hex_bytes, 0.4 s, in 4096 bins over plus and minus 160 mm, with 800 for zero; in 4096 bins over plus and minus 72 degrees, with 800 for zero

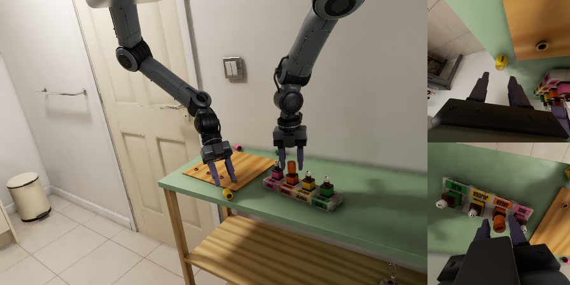R 181 446 878, 0 100 0, -95 0 33, 42. L -31 475 891, 19 77 -61, 95 1 31, 43. Base. Camera 538, -5 36 93, 99 14 0

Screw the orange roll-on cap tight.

800800800800800800AE48008008008008008008B5800800800
